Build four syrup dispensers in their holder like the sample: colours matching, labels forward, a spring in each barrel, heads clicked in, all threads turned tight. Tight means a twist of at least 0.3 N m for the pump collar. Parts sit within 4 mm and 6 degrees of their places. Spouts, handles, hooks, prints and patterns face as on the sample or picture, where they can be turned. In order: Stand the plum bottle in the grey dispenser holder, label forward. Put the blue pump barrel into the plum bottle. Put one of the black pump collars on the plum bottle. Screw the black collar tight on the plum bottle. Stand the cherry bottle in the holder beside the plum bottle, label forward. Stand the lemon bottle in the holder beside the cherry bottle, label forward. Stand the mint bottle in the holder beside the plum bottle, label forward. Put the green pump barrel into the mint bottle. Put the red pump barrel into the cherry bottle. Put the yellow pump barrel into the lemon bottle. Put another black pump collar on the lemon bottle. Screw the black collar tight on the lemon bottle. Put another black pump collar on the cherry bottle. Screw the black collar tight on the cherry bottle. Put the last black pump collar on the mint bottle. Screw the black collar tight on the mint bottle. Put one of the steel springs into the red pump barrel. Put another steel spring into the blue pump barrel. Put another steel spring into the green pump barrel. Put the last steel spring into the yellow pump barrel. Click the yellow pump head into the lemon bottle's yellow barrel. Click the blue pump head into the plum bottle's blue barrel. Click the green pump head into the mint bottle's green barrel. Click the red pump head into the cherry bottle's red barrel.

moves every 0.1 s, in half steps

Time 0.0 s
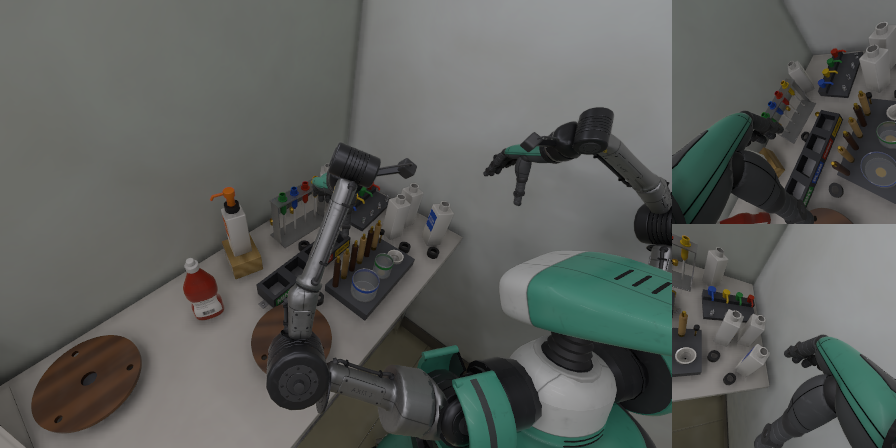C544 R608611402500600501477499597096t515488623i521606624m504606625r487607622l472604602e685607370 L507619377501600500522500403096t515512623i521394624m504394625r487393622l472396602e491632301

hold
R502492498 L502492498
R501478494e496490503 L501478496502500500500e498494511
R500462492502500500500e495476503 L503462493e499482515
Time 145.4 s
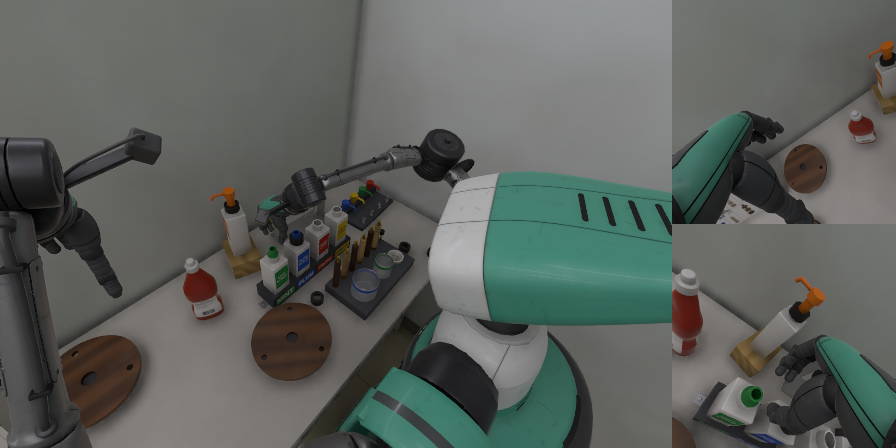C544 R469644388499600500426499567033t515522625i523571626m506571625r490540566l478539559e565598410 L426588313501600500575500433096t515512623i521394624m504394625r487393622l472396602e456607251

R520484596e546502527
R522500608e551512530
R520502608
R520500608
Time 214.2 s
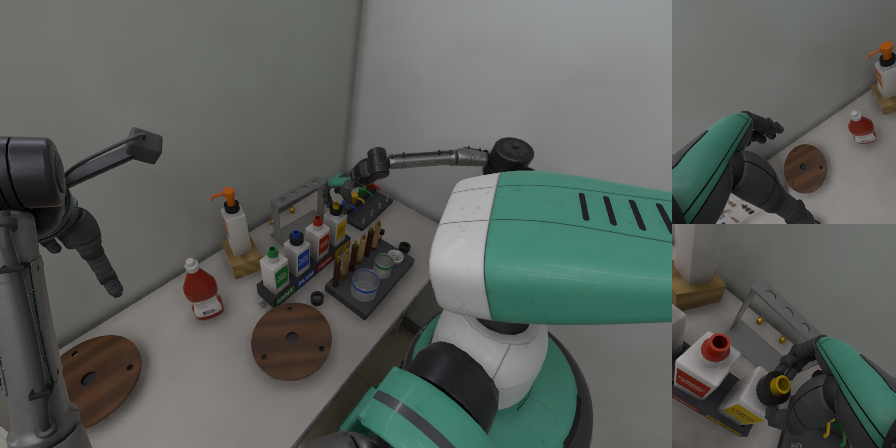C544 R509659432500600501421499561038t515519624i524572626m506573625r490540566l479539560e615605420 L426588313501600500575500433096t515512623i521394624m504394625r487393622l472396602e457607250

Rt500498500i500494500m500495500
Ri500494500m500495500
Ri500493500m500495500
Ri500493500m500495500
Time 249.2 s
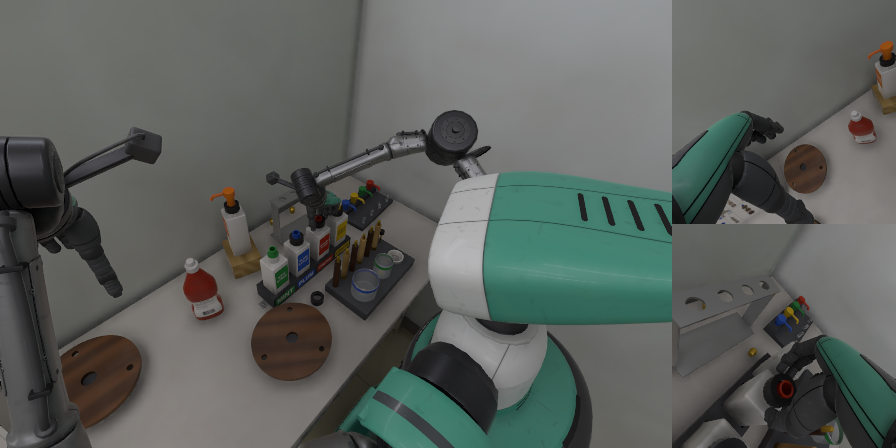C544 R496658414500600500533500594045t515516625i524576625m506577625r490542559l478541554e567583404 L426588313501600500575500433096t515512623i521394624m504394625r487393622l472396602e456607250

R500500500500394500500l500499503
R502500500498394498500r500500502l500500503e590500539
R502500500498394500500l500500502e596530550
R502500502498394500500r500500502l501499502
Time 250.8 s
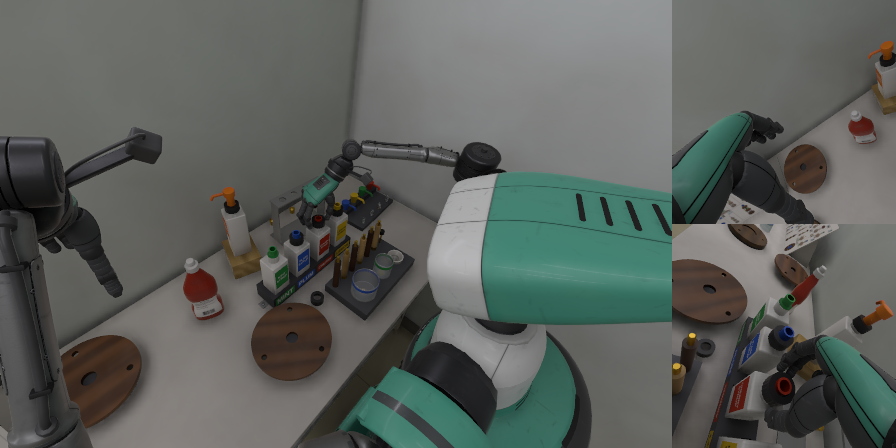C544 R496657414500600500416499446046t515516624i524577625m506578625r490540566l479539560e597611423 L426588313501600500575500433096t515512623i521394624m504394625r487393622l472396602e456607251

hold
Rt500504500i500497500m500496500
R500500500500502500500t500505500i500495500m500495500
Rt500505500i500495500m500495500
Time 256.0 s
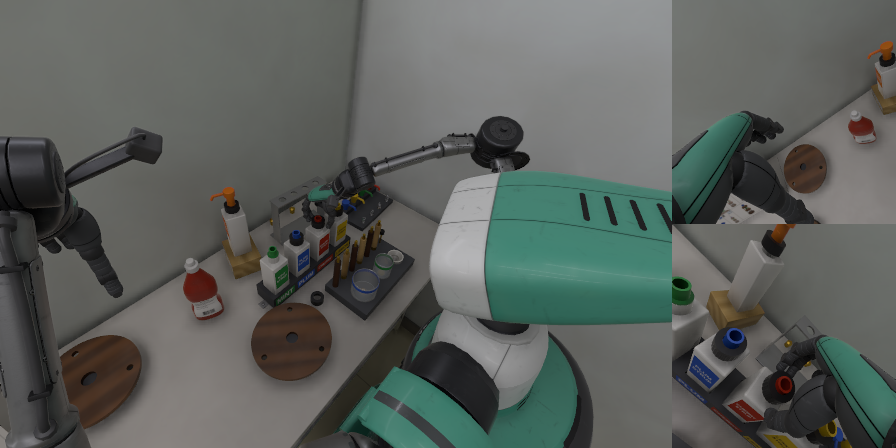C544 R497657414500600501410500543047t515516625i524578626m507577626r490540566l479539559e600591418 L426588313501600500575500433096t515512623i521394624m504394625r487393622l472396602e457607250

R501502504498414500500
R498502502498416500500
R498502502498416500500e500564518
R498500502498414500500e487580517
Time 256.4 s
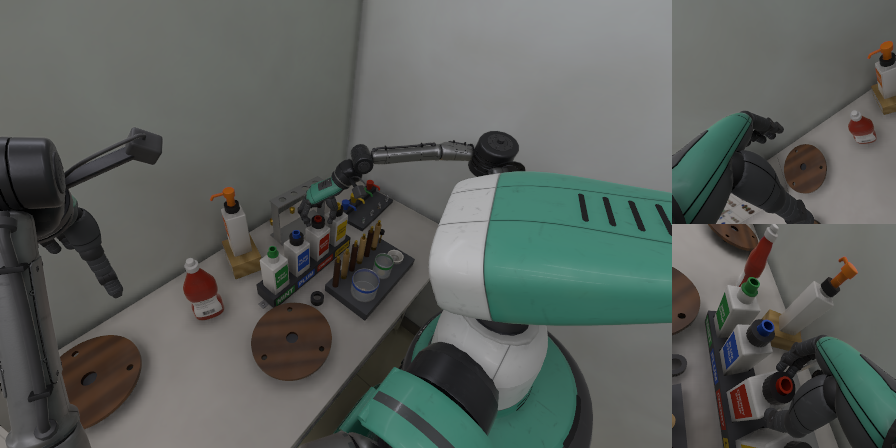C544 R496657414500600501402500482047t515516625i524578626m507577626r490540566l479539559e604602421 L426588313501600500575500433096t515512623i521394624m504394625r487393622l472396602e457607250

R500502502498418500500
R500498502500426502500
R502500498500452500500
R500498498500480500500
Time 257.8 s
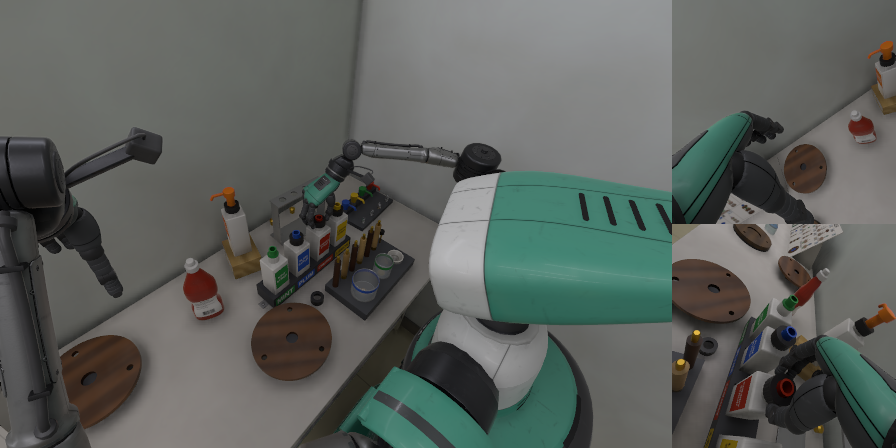C544 R496657414499600500417500444035t515521625i524571626m507571626r490540566l479539559e598611423 L426588313501600500575500433096t515512623i521394624m504394625r487393622l472396602e457607250

R502500500500512500500t500508498i499496498m500496498r500500499l500501499
R502500500500534500500t501514497i499493498m499492498r500500497l501500497
R502498500500556500500t502517496i499492498m499492497l501500497
R502500498500576500500r500500497l501500497
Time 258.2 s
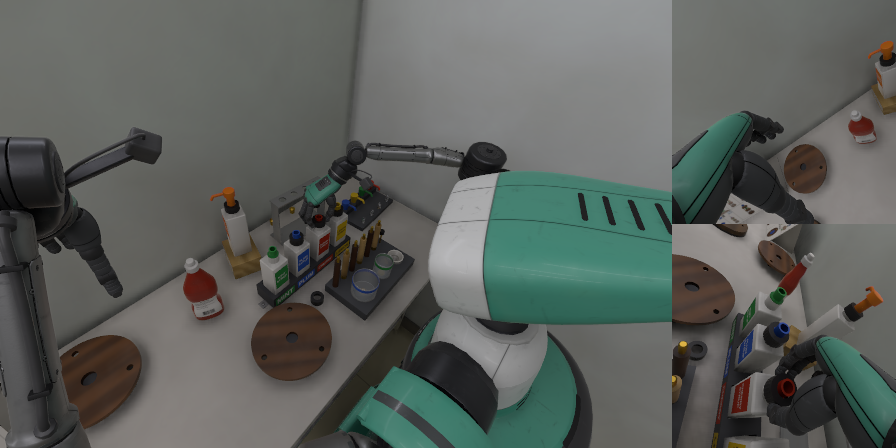C544 R496658414500600500407500464033t514522624i524569625m506570625r490540564l479539557e602610422 L426588313501600500575500433096t515512623i521394624m504394625r487393622l472396602e457607250

R502500498500586500500r500500497l500500497e525466495
R501498496500590500500t502515497m500492498r500500497
R499500496500592500500r500500497l500500498
R499500496500596500500r500500497l500501498e467490501
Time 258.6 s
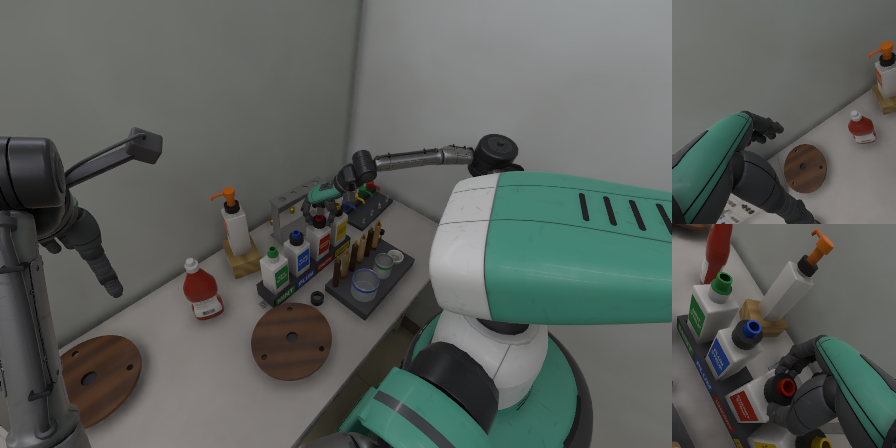C544 R496658414500600500404500527032t515522624i524570625m506570625r491540560l479539554e604604421 L426588313501600500575500433096t515512623i521394624m504394625r487393622l472396602e457607250

R500500498500604500500
R498500498500608498500
R498500498502610498500r499501498l500501499e407472483
R497500496502610498500
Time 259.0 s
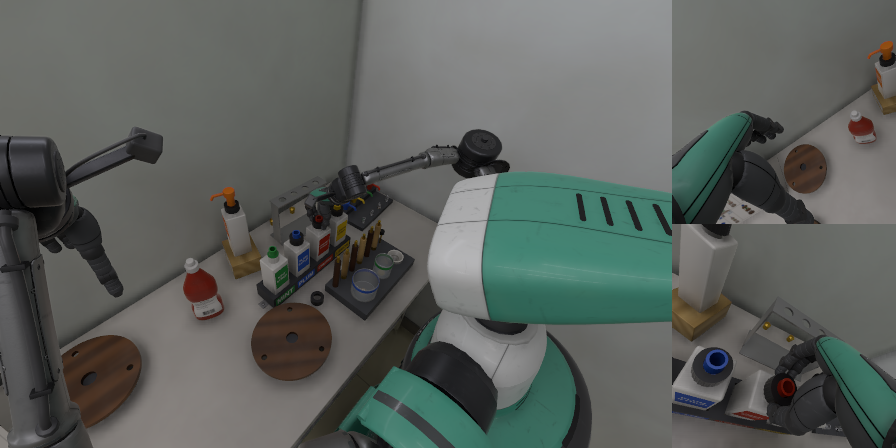C544 R496658414499600500449500586032t515522624i524570625m506570625r490540558l479540552e590601420 L426588314501600500575500433096t515512623i521394624m504394625r487393622l472396602e456607250

R499500496502612498500e397474464
R500500498500612498500r500502499l500501499 Le497508507
R498500498500610498500e406482452 Le496508511
R498504498500610498500e412464439
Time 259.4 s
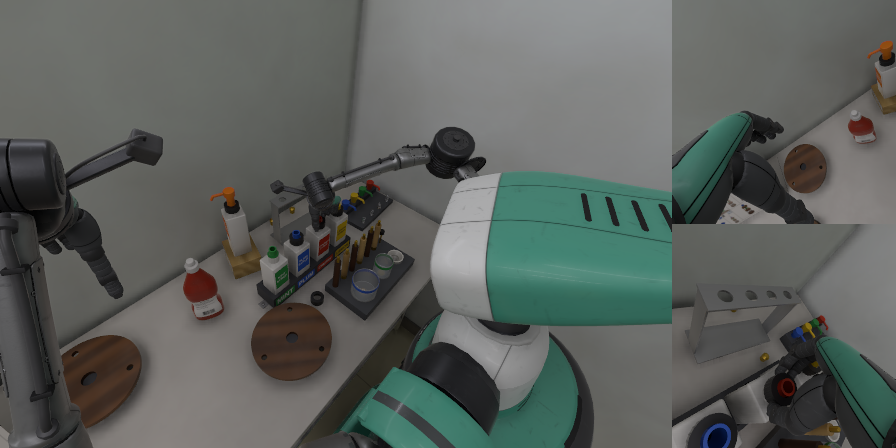C544 R496658413499600500526500596032t515522624i524569625m506570625r490542556l478542551e570597413 L426588313501600500575500433096t515512623i521394624m504394625r487393622l472396602e456608251

R498498500500610498500e421458433
R500498500500610498500
R498496498500610500500e441528463
R500500500500600500500 Le501498496
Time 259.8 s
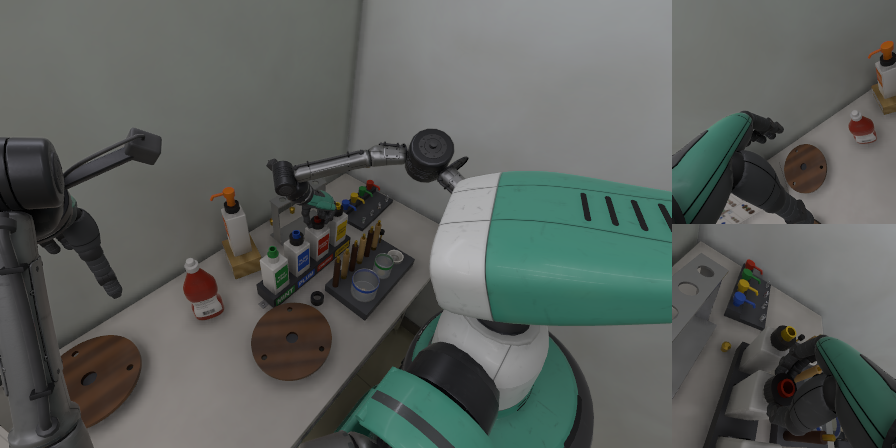C544 R495658413500600500588501548032t515522624i524569625m506570625r490542556l478542551e555595402 L426588313501600500575500433096t515512623i521394624m504394625r487393622l472396602e456608251

R500500502500584500500e464514473 Le501496494
R500498502500560500500e474494473
R500496500500528500500
hold
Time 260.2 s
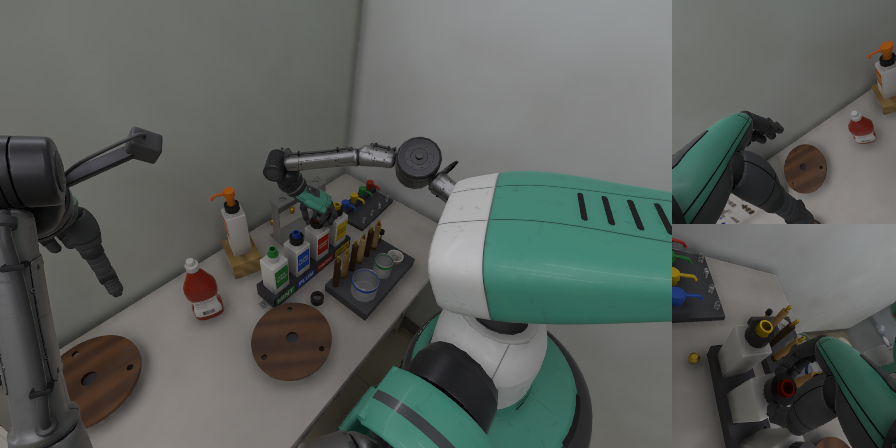C544 R495658414500600500600500505032t515522624i524569625m506570625r490542556l478542551e550596397 L426588313501600500575500433096t515512623i521394624m504394625r487393622l472396602e456607250

R502500500500500500500
hold
Rt503516496i499492498
R500498500500498500500t502508499i499496500m500496499
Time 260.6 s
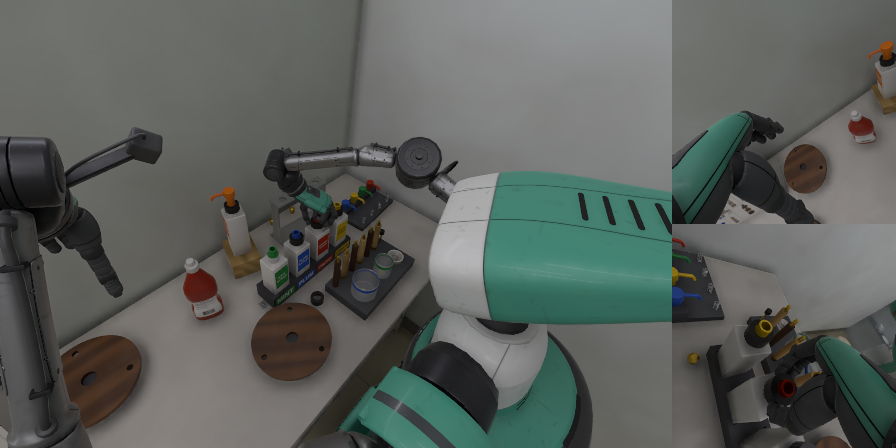C544 R495658414500600500600500505032t515522624i524569625m506570625r490542556l478542551e550596397 L426588314501600500575500433096t515512623i521394624m504394625r487393622l472396602e456607250

R500498500500494500500t499500500i499500500m500499500
R500498498500478500500t499499500i500501500m500501500
R502498500500452500500t500499500i500501500m500502500
R502498500500426500500t500498500i500502500m500503500e525458503
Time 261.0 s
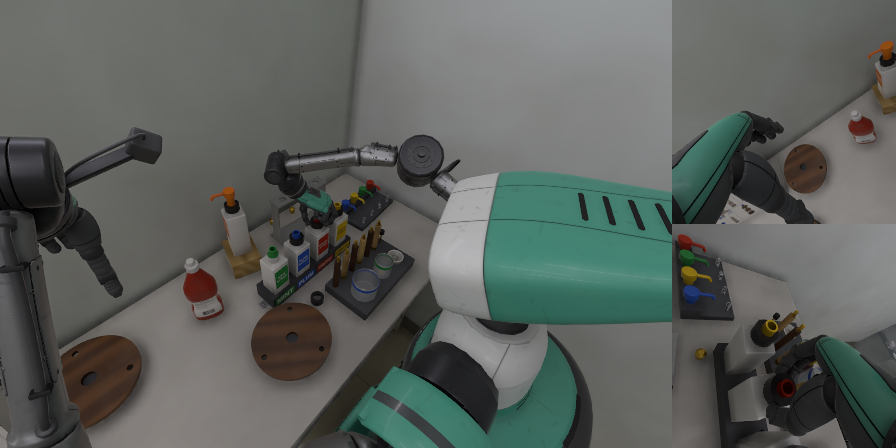C544 R495658414500600500597500522036t515520624i524571625m506571626r490542556l478542551e551594398 L426588313501600500575500433096t515512623i521394624m504394625r487393622l472396602e456607250

R502498500500406500500t500497500i500503500m500503500
R502498500500396500500t500496500i500506500m500505500r500500503l500499503
R502500500500392500500i500504500r500499504e558458523
R500500500500390500500r500497504l501498506
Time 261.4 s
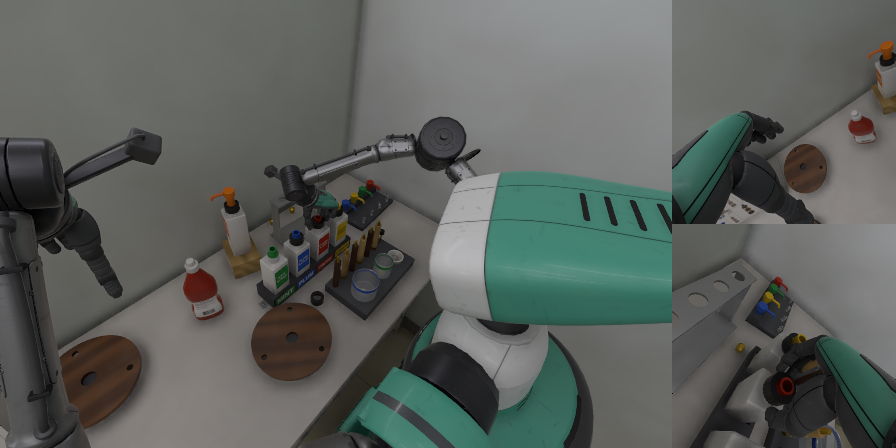C544 R495658414500600500557500582045t515517624i524577626m506577626r490542559l478541553e561585401 L426588313501600500575500433096t515512623i521394624m504394625r487393622l472396602e457607250

R502498498500390500500r500499505l500499503
R502498498500392500500r500499505l500500503e585480536
R502500498500392500500r500500504l500500502e593504546
R502500500500392500500
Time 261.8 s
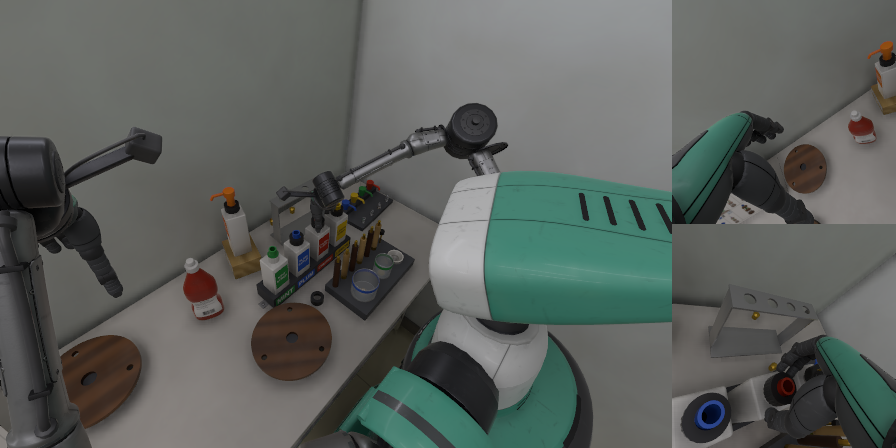C544 R495658413500600501480500598046t515516624i524577626m506577626r490540565l478540557e579581409 L426588313501600500575500433096t515512623i521394624m504394625r487393622l472396602e456607250

R500500502498392500500r500500501l501500501
R500500502498392500500r500500501l501500501
R500502500498396500500e577540529
R500500502498402502500
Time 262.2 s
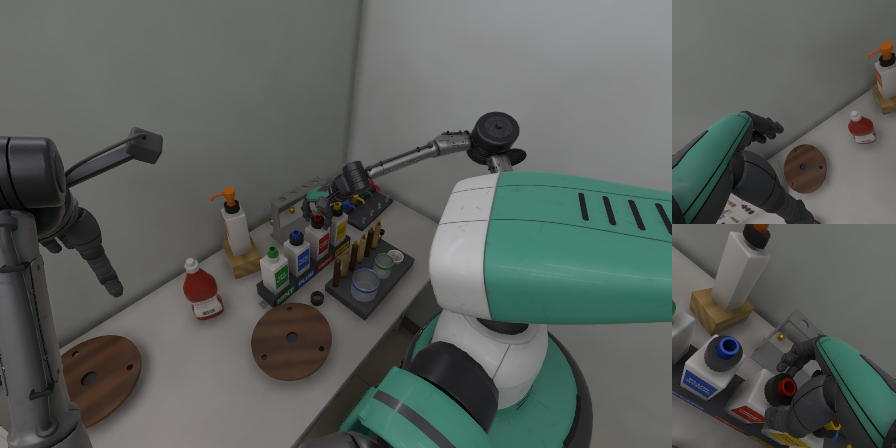C544 R495658413500600501417500555046t515516624i524577626m506577626r490540566l479540559e597589417 L426588314501600500575500433096t515512623i521394624m504394625r487393622l472396602e456607250

R500500502498410502500l500499501
R498500502498416500500
R498500502498416500500e507574523
R498500502498414500500e492592522
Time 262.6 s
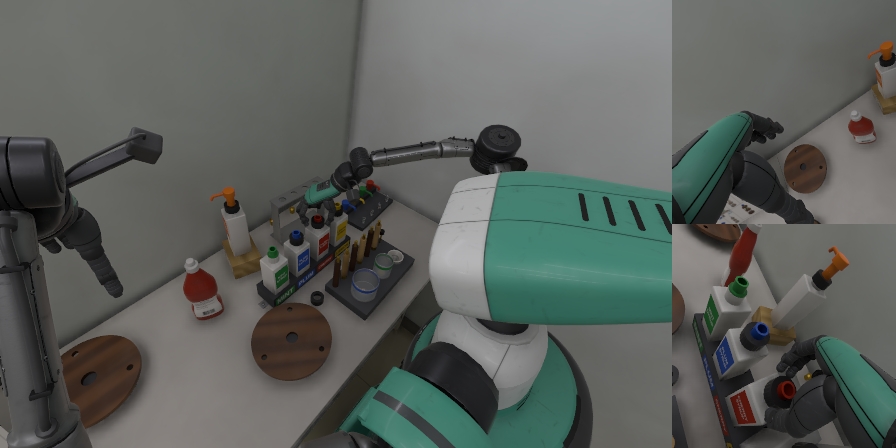C544 R495657413500600501400500494046t515516624i524577626m506577626r490540566l479539560e603600421 L426588313501600500575500433096t515512623i521394624m504394625r487393622l472396602e456607250

R503502504500414500500e475582515
R502502502500420500500
R500500498498434500500
R500500498498462500500
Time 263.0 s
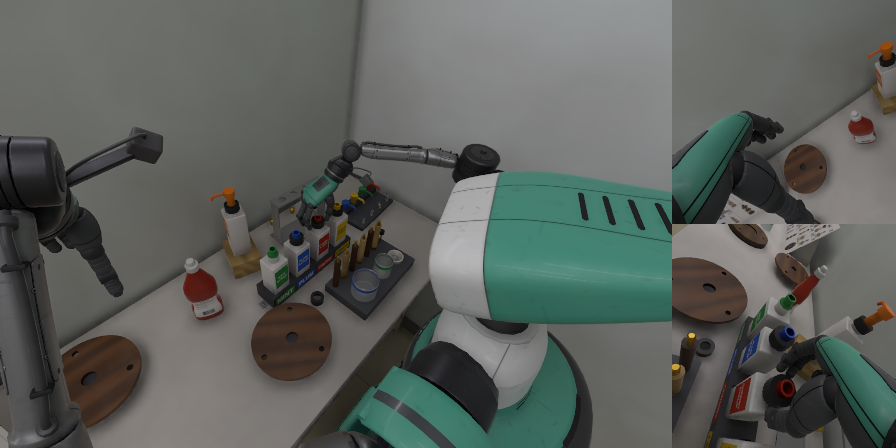C544 R495658414499600501419500442046t515516624i524577626m506577626r490540566l479539560e596612423 L426588314501600500575500433096t515512623i521394624m504394625r487393622l472396602e456607250

R500500498500486500500
hold
hold
R500500500500502500500t500504500i500496500m500495500
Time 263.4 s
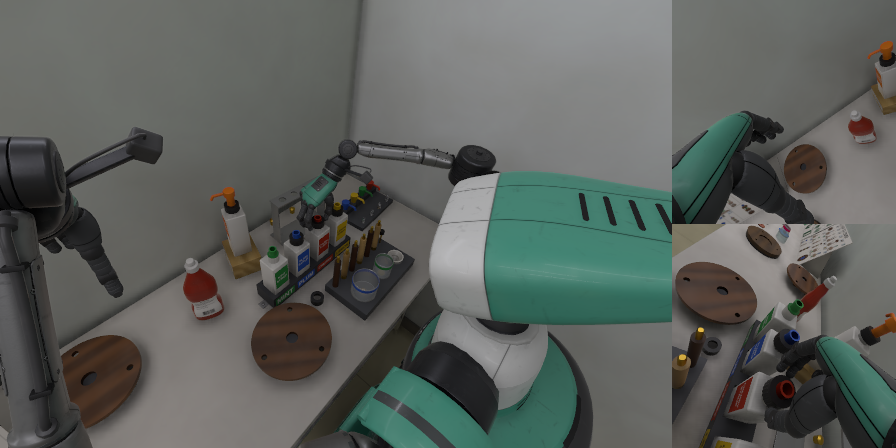C544 R495658414499600500422500437046t515516624i524577626m506577626r490540566l479539560e595613423 L426588313501600500575500433096t515512623i521394624m504394625r487393622l472396602e456607250

R500500500500504500500t500505500i500495500m500494500
Rt500505500i500495500m500494500
R500498500500504500500t500504500i500494500m500494500
R500500502500504500500t500504500i500494500m500494500
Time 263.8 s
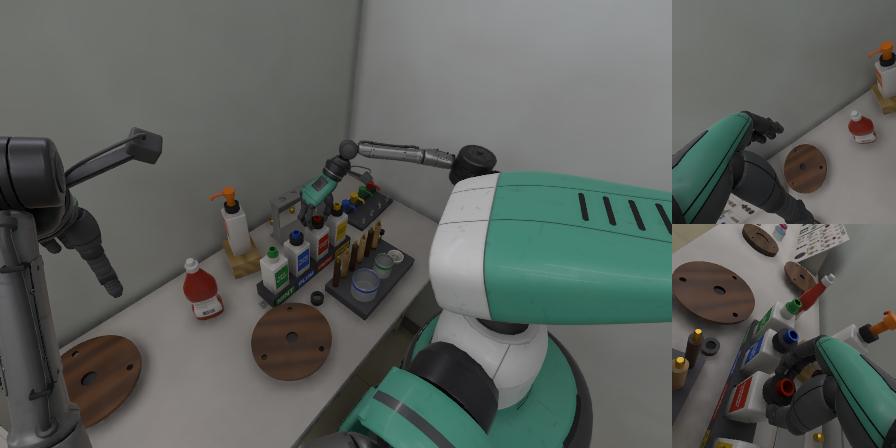C544 R495658414499600500421500439035t515520625i524570626m506570626r490540566l479539560e595613423 L426588313501600500575500433096t515512623i521394624m504394625r487393622l472396602e456607250

R500500502500508500500t500499500i500494500m500499500
R500500500500528500500t500505499i500499499m500498498
R500500500502550500500t501512498i499497499m500496498r500501498l500501498e531480500
R500500502502572500500t502517497i499496499m500493498r500500497l501500497
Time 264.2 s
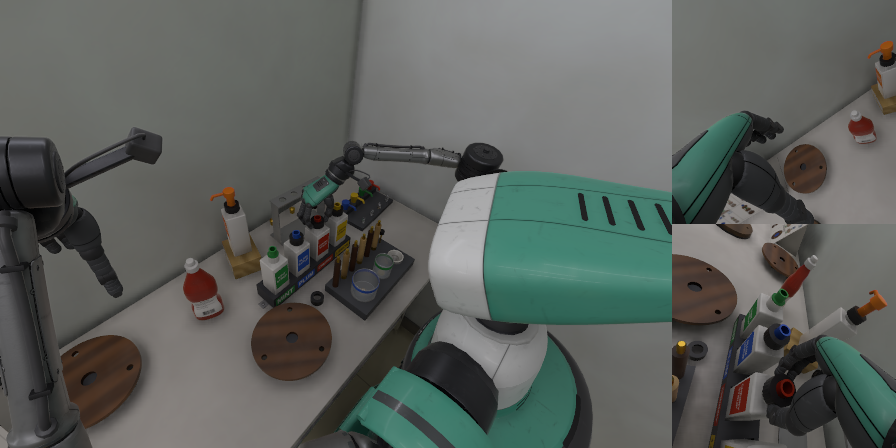C544 R495658414500600501408500461033t514521624i524569625m506569625r490540565l478539559e599611423 L426588313501600500575500433096t515512623i521394624m504394625r487393622l472396602e456607250

R500498502500586500500t502515497i499494499r500500497l501501497
R500500502500592502500t502515497i499492498m500492498r500500497l501501497
R498500502500592502500t502516497i499491498m500491497r500500497
R498500502500594500500r500500497l500500498
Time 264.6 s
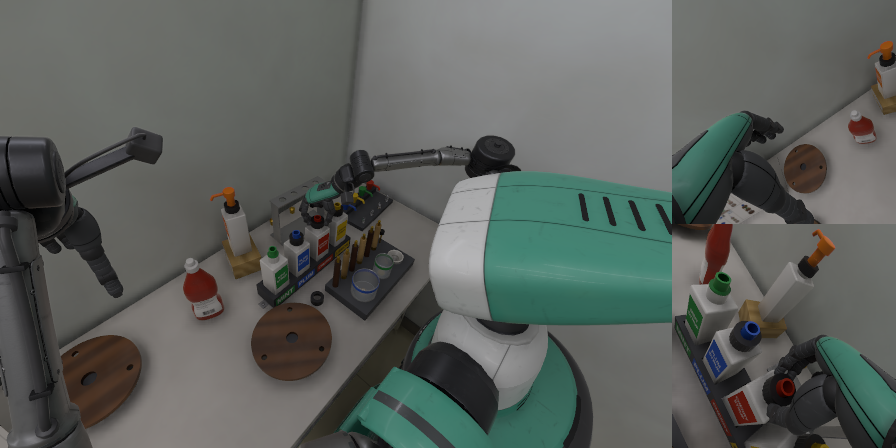C544 R495658414500600501403499526032t514522624i524569625m506569626r490540561l479540555e603605422 L426588313501600500575500433096t515512623i521394624m504394625r487393622l472396602e456607250

R498500502500602500500t503516496r500500497l500500498
R500500502500610500500l500500498
R501500504502612500500r500501497l500501498
R501500504502612500500
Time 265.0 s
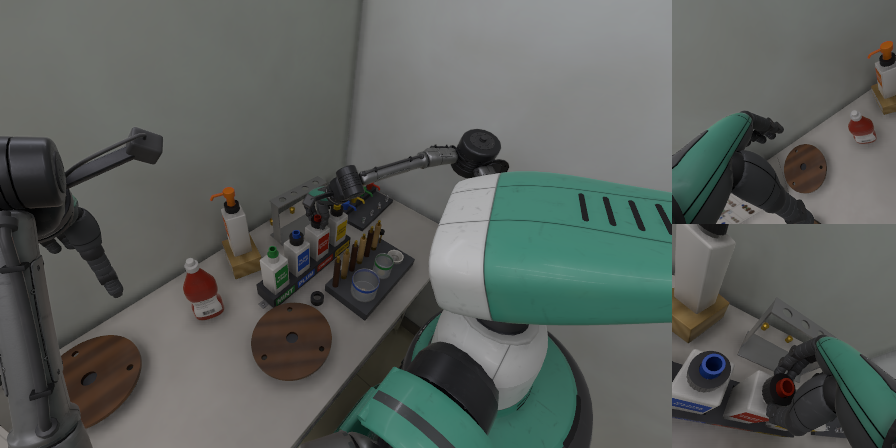C544 R495658415499600501450499586032t515521624i524568625m506568625r490541558l479541552e592601420 L426588313501600500575500433096t515512623i521394624m504394625r487393622l472396602e456607250

R500500502502612500500e403482473
R502500502500614500500r499501499l500501499e401482465
R504500501500614498500e406484460
R504502499500612498500e409474445
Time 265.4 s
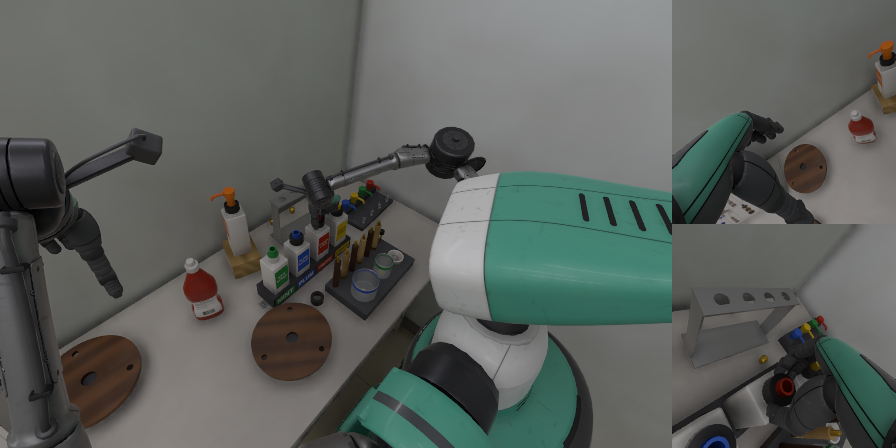C544 R496658415499600500528500596032t515521624i524568625m506568625r490542557l478542551e572598414 L426588313501600500575500433096t515512623i521394624m504394625r487393622l472396602e456607250

R504500499500612498500i498492498r500501499e413462436
R504500499500612498500e423470436
R502500498500612500500e435500450
R501500496500606500500
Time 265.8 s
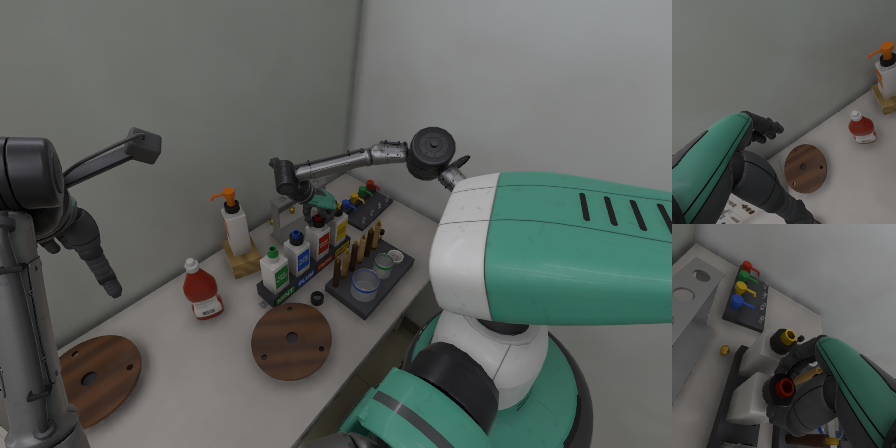C544 R496658415499600501589500546032t515521624i524568625m506568625r490542556l478542551e557593402 L426588313501600500575500433096t515512623i521394624m504394625r487393622l472396602e457607250

R501500496498586498500
R502500498498566498500e473508479
R502500500500542500500e482484473 Le500500498
hold
